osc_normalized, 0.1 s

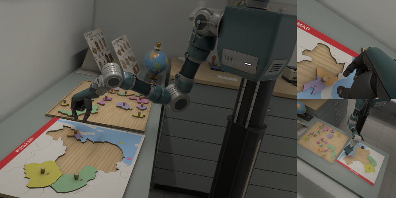R 442 -394 76, 1 -2 -100, 53 -85 2, 11, tips 15 29 125, 15 66 126, 6 44 70, -10 41 63, -21 39 56. Base. Camera 959 545 564, -64 -70 -33, -76 63 14

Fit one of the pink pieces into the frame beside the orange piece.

[-0.134, -0.088, -0.003, 0.000, 0.001, -0.058, 0.76, 0.000, 0.000, 0.000, 0.000, 0.000, 0.000, 0.000, -0.001, 0.008, 0.000, -0.001, 0.011, -0.002, -0.001, 0.009, 0.000, 0.000, 0.000]
